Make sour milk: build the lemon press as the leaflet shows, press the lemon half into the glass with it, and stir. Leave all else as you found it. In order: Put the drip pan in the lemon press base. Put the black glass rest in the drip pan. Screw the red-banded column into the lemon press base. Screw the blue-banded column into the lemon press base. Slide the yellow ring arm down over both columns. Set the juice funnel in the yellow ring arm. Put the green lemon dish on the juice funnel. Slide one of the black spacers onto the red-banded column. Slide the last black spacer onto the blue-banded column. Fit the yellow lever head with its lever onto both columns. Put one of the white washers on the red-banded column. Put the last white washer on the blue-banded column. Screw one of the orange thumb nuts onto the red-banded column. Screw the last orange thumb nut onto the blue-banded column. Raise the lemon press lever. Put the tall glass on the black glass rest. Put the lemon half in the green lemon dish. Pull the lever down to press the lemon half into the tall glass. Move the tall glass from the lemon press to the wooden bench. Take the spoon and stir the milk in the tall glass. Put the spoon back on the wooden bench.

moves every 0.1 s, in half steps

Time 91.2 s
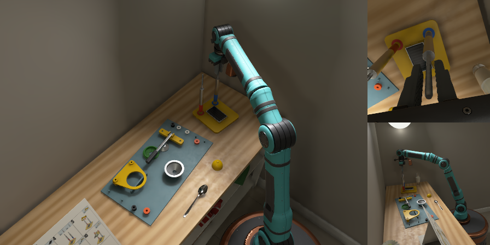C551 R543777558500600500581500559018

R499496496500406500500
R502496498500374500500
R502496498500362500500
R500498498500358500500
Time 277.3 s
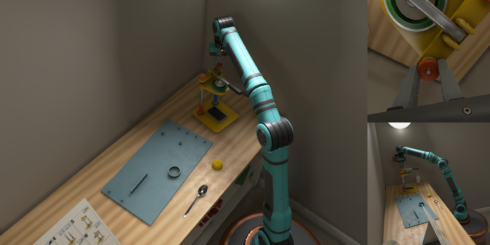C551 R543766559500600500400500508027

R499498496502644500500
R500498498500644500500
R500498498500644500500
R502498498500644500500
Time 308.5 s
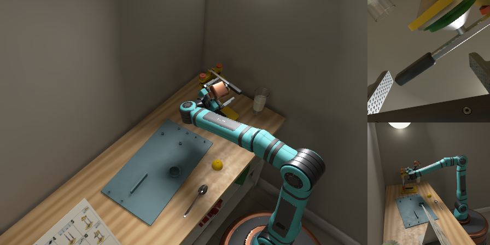C551 R548767519576500565441458569110

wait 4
R504498499
hold
hold
R504498499
hold
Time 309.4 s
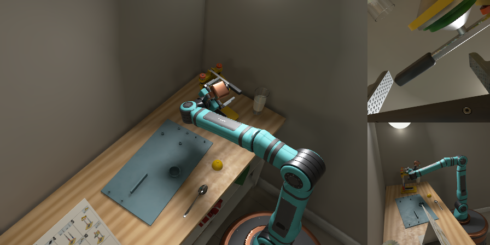C551 R548767519576500565441458569110

hold
R514498508
R526498520500500502500
R540498530
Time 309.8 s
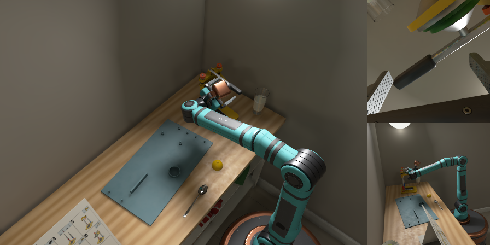C551 R550767521576500565441458569110

R545500535502500502500
R544500533502500502500
R537500528500500500500
R525496518488500492500
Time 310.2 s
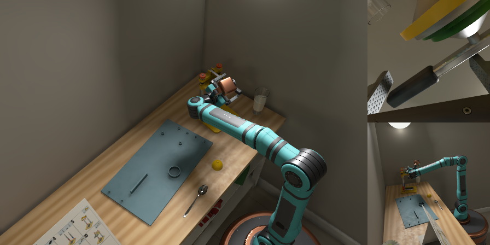C551 R557767527576500565441457569110

R512494508479500481500
R504486499472500477500
R502480498472500477500
R504474497474500476500
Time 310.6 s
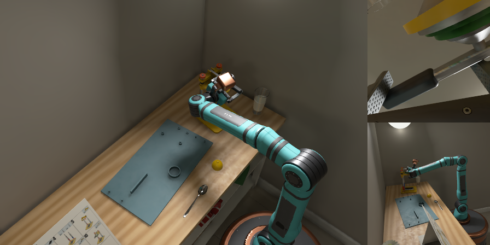C551 R558765527576500565437473573110

R502474498471500475500
R502482498476500478500
hold
hold
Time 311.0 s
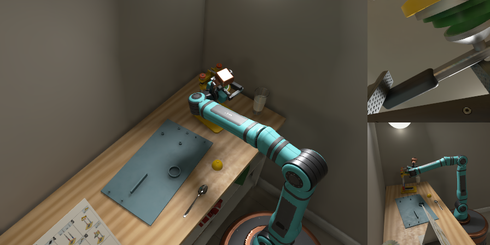C551 R558763528576500565436481574110

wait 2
R502488498481500485500
R502476498474500478500
R498462502464500470500
R495452505459500464500
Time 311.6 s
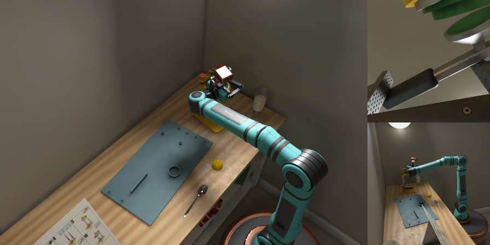C551 R557760528576500565435489575110

R493446507455500461500
R490444512452500460500
R488446514452500458500
R485446517452500458500
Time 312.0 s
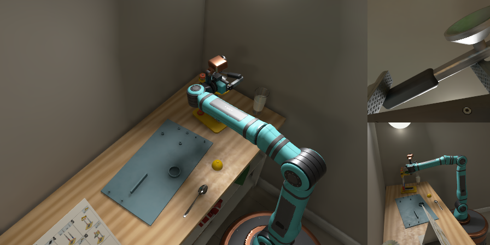C551 R556751530576501565436516575110

R483450519452500458500
R481452521452500458500
R480454524452500458500
R476456526452500458500
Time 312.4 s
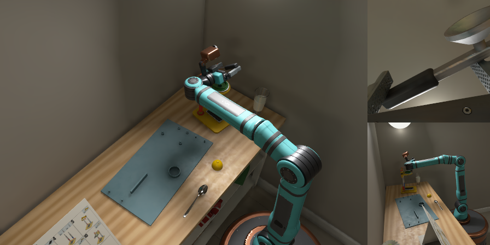C551 R552744534576500565441543569110

R475460529452500458500
R473462531452500458500
R471466533452500458500
R470468536450500458500
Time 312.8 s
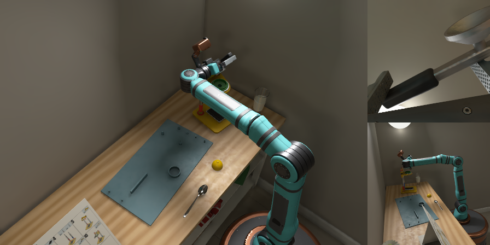C551 R547738540576500565451566557110

R470472536450500458500
R468476536452500458500
R471482533454498459500
R475486531457498463500
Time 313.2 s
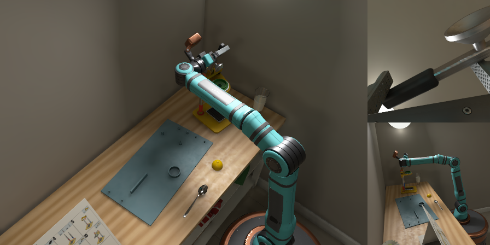C551 R542734546576500565464584541110

R483490519
R492494510476500480500
hold
hold
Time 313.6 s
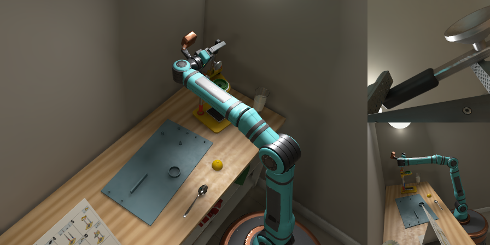C551 R539733549576500565471590534110

hold
R504496497495500495500
R504498497502500502500
R502498498509500507500
R499498496512500512500
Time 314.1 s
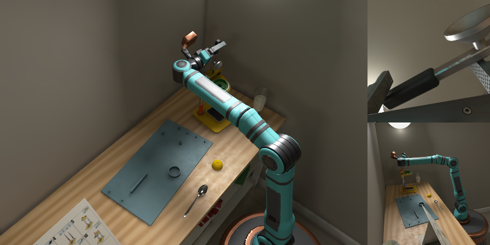C551 R540733549576500565469588536110

R483498483510500508500
R466498465505500505496
R447498450
R437498442503498504500
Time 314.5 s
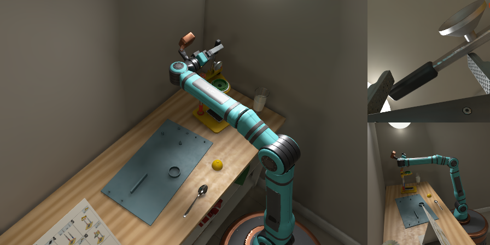C551 R535733545576500565466585540106

R447496440509494517500
R463496441516486536500
R495496446520482559500
R524500451522480577500
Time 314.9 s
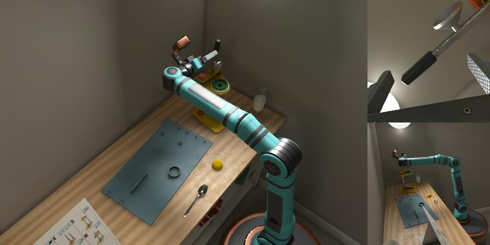C551 R527733535571507570450575543106

R550508459520484590500
R567514464515490597500
R580522468511498600500
R588526470507504600500
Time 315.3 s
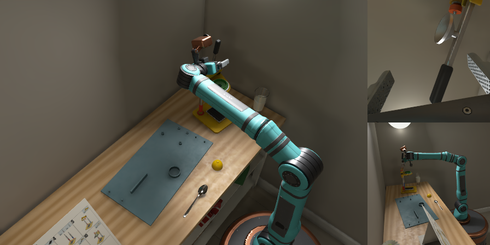C551 R537735529555534577417534544106

R592530470505512599500
R595534471505518597500
R597540473504526595500
R599544477504530595500
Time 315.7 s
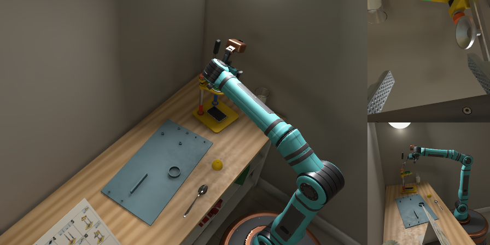C551 R552741525535557574416483552106

R601548476504534593500
R602550478506536592500
R600554479506538590500
R600558483508540590500
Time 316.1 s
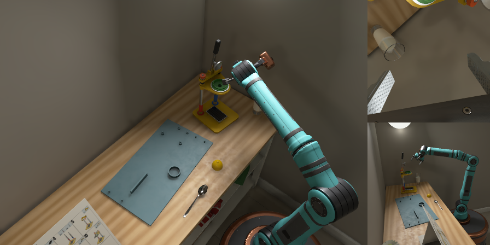C551 R569750522515569571449444565106

R599562483507540588500
R599566485507540588500
R597570487508540590500
R596574491509538590500
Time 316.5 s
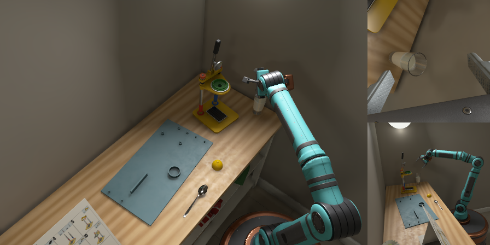C551 R585761519494569573499427569106

R590574494509534586500
R583574496510530581500
R575572497507524578500
R567572501507520574500
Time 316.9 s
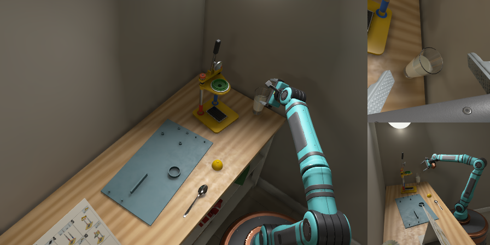C551 R600774519476558578546436561106

R564572505504516572500
R559576510503514575500
R555584515500510581500
R545588527496508584500
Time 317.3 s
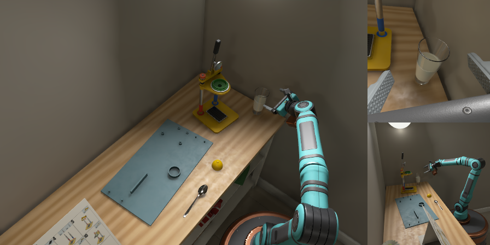C551 R609788521461543581574462556106

R531590539490504585500
R511578549490500569500
R493558552493498544500
R487534541
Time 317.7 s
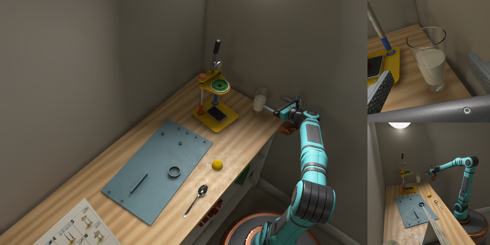C551 R613802528447528580583498555106

R488514522
R493504507500500502500
hold
hold
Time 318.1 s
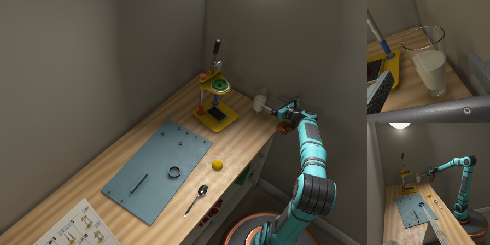C551 R611804531446526580583500556106

hold
hold
hold
R499496496
R497496496
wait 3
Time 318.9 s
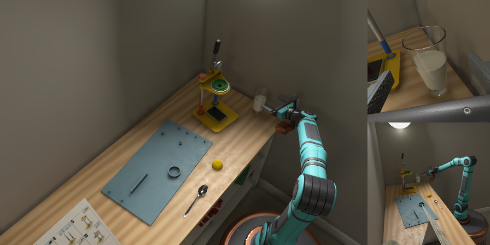C551 R611804531446526580583500556106

R488502512
R477508528
R463514547
R459516556
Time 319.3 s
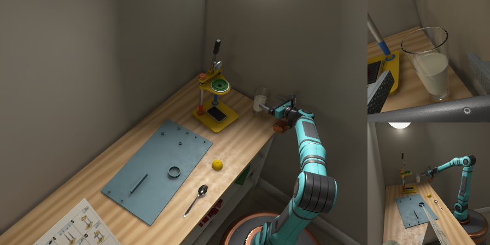C551 R608805535446526580583500556106

R459516556
R463516553
R469512544
R475508533
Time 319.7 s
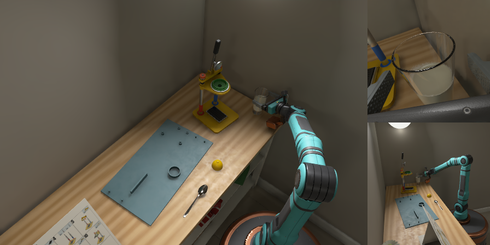C551 R601808545446526580583500556106

R485504517
hold
R498498500
hold
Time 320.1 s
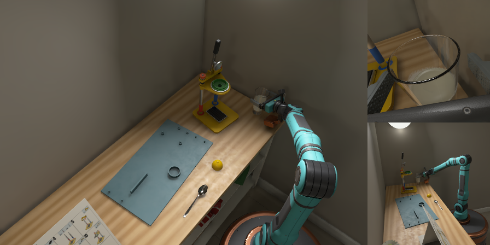C551 R600809547446526580583500556106

R500498498500498500494
hold
R500498498502500500494
R500496498
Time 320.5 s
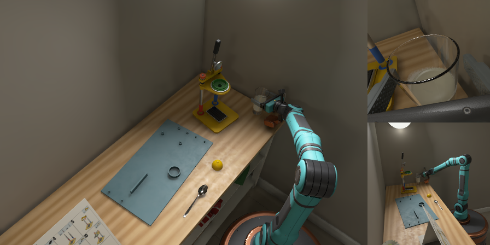C551 R600809547446526580583500556094

R500496498500500500494
hold
R499498496500500500494
hold
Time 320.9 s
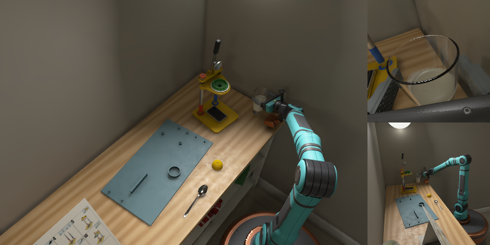C551 R600809547446526580583500556082

R499498496500500500494
hold
R500496498500500500494
hold
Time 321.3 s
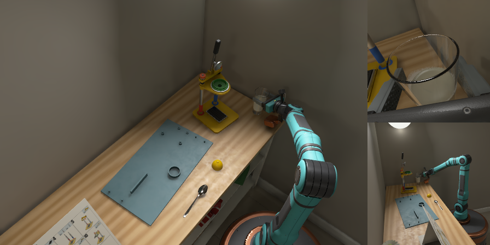C551 R600809547446526580583500556071

R498496498502500500494
hold
hold
R500496498500500500500
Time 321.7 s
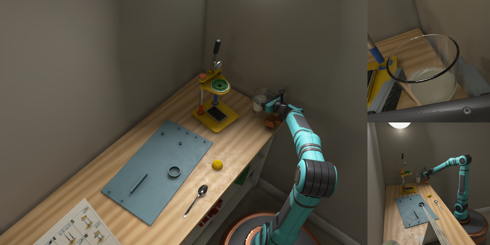C551 R600809547446526580583500556071

hold
hold
hold
R500476498
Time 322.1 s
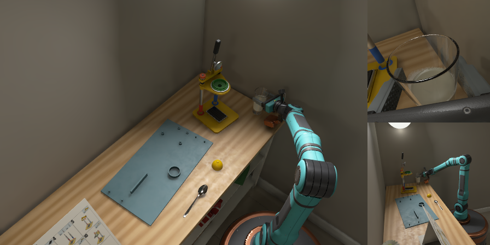C551 R600809547446526580583500556071

R497458496
R492440491502496500500
R481436483502494500500
R460442468502488500500
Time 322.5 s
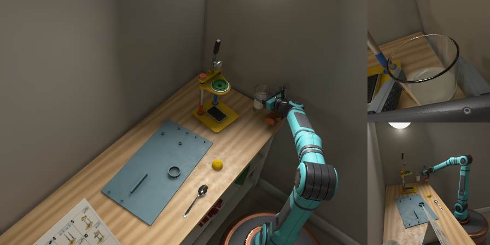C551 R599802547445526579582500557071

R437454450502482500500
R413468430500476500500
R400480414500474500500
R394492403500472500500
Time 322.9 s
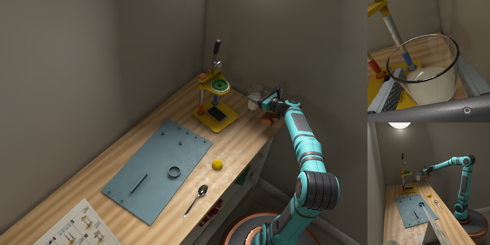C551 R586796537436526572575500566071

R395504400502474500500
R401512410502476500500
R412518426500480500500
R427516456
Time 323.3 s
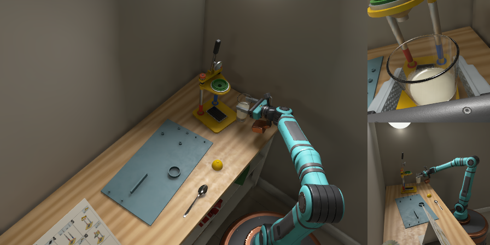C551 R569798522427526563565500576071

R444510481
R465506498
hold
hold
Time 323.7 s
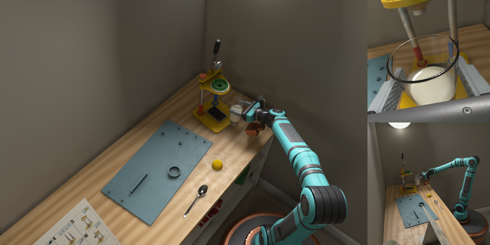C551 R562800520425527561563500577071

hold
hold
hold
hold
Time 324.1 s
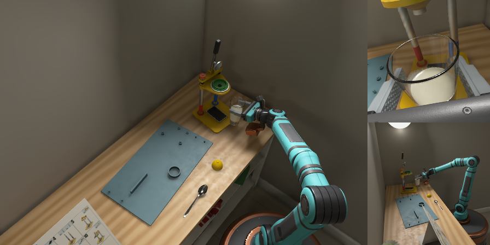C551 R562800520425527561563500577071

R502496498
hold
hold
R486496511
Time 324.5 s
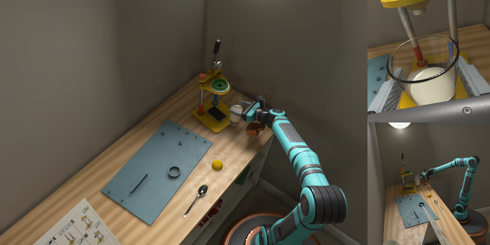C551 R562800520425527561563500577071

R470496524
R452496539
R445496544
R441494547
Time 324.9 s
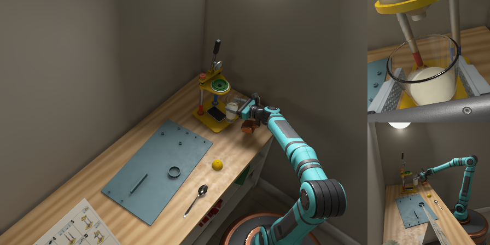C551 R556800526425527561563500577071

R439496547
R439494547
R441496545
R450496537
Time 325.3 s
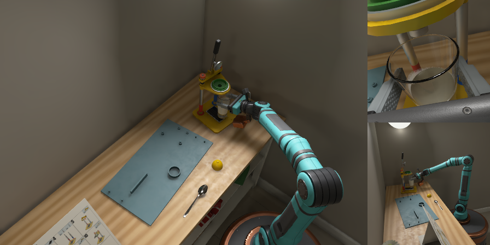C551 R545800534425527561563500577071

R462496529
R478500516
R489504506
R496506499
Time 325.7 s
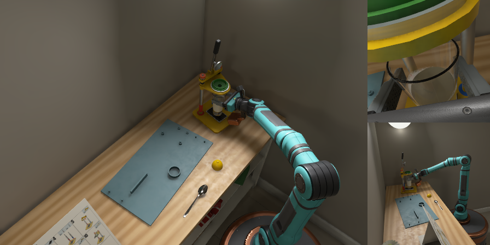C551 R540801538425527561563500577071

R500502498
hold
hold
R500500498502500500534
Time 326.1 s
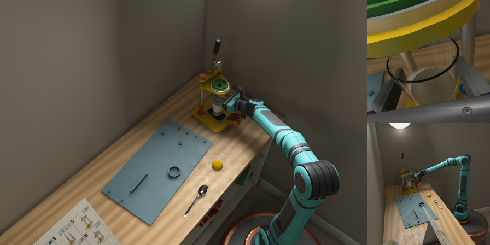C551 R540802538425526561563500577071

hold
hold
hold
R510496490
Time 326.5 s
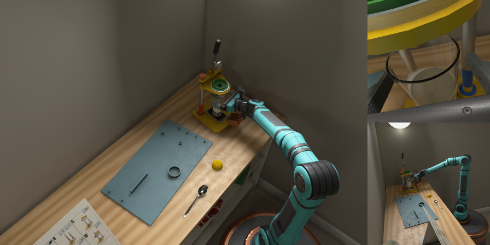C551 R540802538425526561563500577105

R528494475
R546492460
R560492449
R563496444498500498467
